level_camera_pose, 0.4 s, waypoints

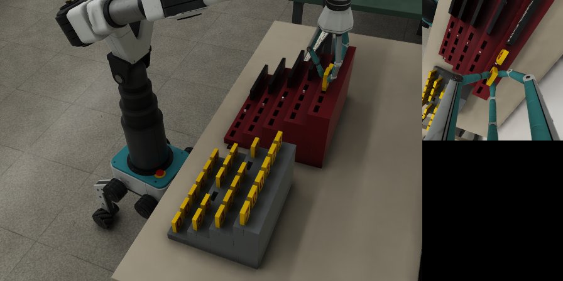R 278 743 1007, 0 100 0, 92 0 -40, 16, tips 0 -11 201, 14 8 200, -14 8 200. Base. Camera 1772, -4 70 72, 100 5 0
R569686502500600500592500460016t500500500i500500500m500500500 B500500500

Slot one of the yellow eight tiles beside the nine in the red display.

R569690501499600500592500460001t500509497i500494499m502494499
